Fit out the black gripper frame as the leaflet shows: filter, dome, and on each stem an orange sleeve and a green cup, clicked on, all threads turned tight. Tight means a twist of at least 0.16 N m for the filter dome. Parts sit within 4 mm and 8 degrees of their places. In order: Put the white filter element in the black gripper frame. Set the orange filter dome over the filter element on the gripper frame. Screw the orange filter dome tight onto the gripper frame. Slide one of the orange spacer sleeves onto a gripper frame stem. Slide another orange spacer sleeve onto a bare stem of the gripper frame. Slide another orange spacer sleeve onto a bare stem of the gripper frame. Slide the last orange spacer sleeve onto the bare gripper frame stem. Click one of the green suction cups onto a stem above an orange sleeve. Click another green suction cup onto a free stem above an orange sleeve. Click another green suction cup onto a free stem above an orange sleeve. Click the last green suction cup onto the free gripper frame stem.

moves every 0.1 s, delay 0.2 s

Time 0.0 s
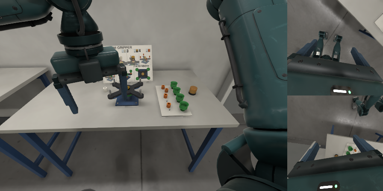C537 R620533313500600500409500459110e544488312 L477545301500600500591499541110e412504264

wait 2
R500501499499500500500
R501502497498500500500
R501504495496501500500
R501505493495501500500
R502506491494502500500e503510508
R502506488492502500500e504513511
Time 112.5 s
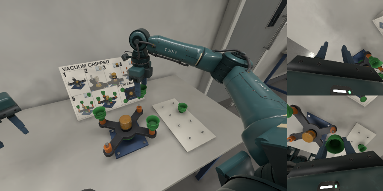C537 R501571351500600500545500589048e570533329 L408572294500600501559499581044e375529227

hold
hold
hold
R499516501
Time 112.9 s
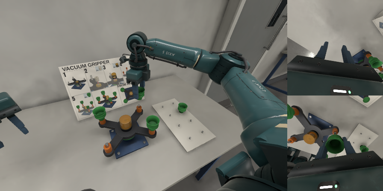C537 R499573350500600500545500589048e569534329 L408572294500600501559499581044e375529227

R498530501
R498530501
R499520500
R500516500
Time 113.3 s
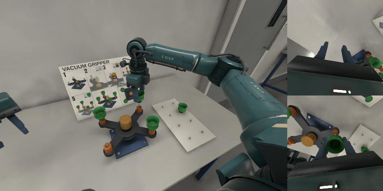C537 R499579350500600500545500589048e569537329 L408572294500600501559499581044e375529227

R500515500
R500514500
R500514499
R500516500
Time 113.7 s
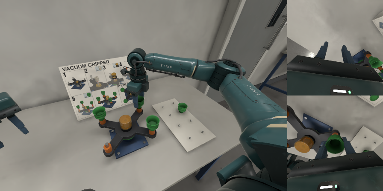C537 R499587350500600500545500589048e569540329 L408572294500600501559499581044e375529227

R500516499
R500508499
R500501499
R500499499
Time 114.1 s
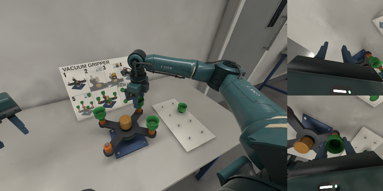C537 R498587351500600501545499589048e569540329 L408572294500600501559499581044e374529228

Re499495501
hold
hold
R500497499
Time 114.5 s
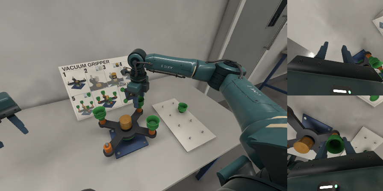C537 R499587350500600501545499589048e570539329 L408572294500600501559499581044e375529227

R500496499
hold
hold
R500497499499500500520
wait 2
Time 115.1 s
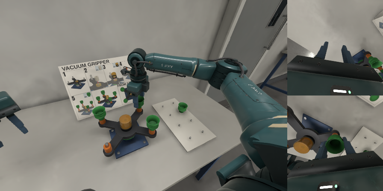C537 R499586350500600501545499589048e570538328 L408572294500600500559500581044e375529227

R500499500
R500491500
R501482501
R509476503
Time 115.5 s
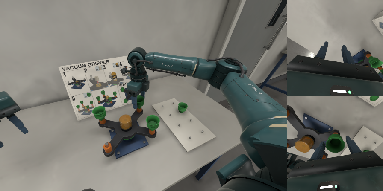C537 R499585350500600500545500589068e570538329 L408572294500600501559499581044e375529227

R520475506
R535483510
R547494514
R553503515
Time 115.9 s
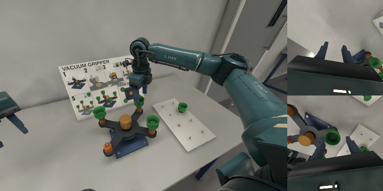C537 R501578351500600500545500589068e572534328 L408572294500600501559499581044e375529227

R553506515
R552508515
R552511515
R551515515
